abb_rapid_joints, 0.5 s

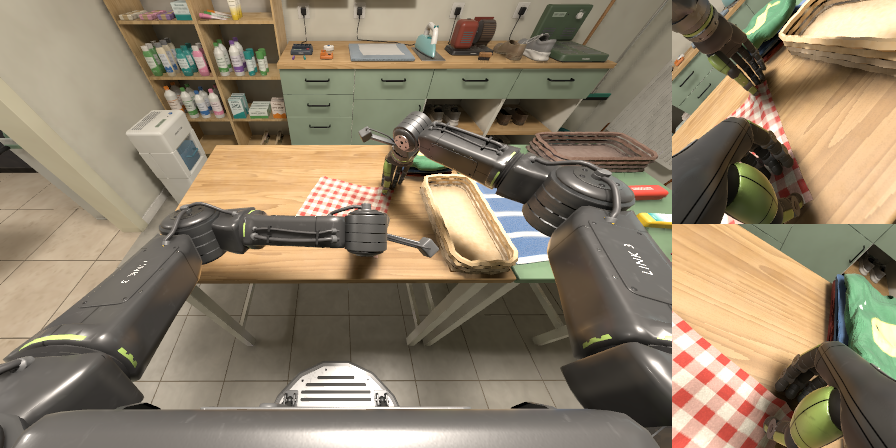R joints 85 27 -88 69 66 -71 58, 632 -154 25, -19 10 -98, 96 -20 -20, 29, tips 16 24 125, 21 68 125, 4 68 125, -12 68 121, -28 70 109. L joints 70 8 -85 109 32 -91 78, 422 -98 16, 6 -2 -100, -95 31 -6, 28, tips 15 -24 124, 21 -68 125, 4 -68 126, -13 -67 122, -27 -69 109. Torso joints 318. Base. Head 0 50. Camera 100 -1 482, 64 0 -77, 0 -100 0
T_ROB_R: MoveAbsJ [84.9,27.0,-88.1,68.5,66.5,-70.8,58.4], vmax, fine, tool0;
T_ROB_R: g_MoveTo 28.7;
T_ROB_R: Set_thumb [15.8,24.3,124.5];
T_ROB_R: Set_index [20.8,68.3,125.2];
T_ROB_R: Set_middle [4.1,67.6,125.2];
T_ROB_R: Set_ring [-12.4,67.8,121.5];
T_ROB_R: Set_little [-27.6,69.7,109.0];
T_ROB_L: MoveAbsJ [69.8,7.9,-84.8,108.9,31.5,-90.6,77.5], vmax, fine, tool0;
T_ROB_L: g_MoveTo 28.3;
T_ROB_L: Set_thumb [14.8,-24.5,123.7];
T_ROB_L: Set_index [21.3,-67.8,125.4];
T_ROB_L: Set_middle [3.7,-67.8,125.5];
T_ROB_L: Set_ring [-12.8,-67.3,121.6];
T_ROB_L: Set_little [-27.5,-68.7,109.3];
Set_torso [317.6];
Set_base [0.0,0.0,0.0];
Set_head [-0.1,50.0];

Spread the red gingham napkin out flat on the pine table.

T_ROB_R: MoveAbsJ [84.9,26.1,-87.9,66.3,66.8,-70.5,57.0], vmax, fine, tool0;
T_ROB_R: g_MoveTo 30.8;
T_ROB_R: Set_thumb [15.7,24.3,124.5];
T_ROB_R: Set_index [20.8,69.7,125.3];
T_ROB_R: Set_middle [4.2,69.6,125.1];
T_ROB_R: Set_ring [-12.3,70.2,121.5];
T_ROB_R: Set_little [-27.5,71.9,109.0];
T_ROB_L: MoveAbsJ [69.4,8.3,-85.1,110.3,31.1,-91.4,78.2], vmax, fine, tool0;
T_ROB_L: g_MoveTo 53.3;
T_ROB_L: Set_thumb [15.6,-7.0,123.4];
T_ROB_L: Set_index [21.3,-75.1,125.3];
T_ROB_L: Set_middle [3.7,-75.0,125.5];
T_ROB_L: Set_ring [-12.8,-75.3,121.6];
T_ROB_L: Set_little [-27.5,-77.5,109.3];
Set_base [-0.1,0.2,0.0];
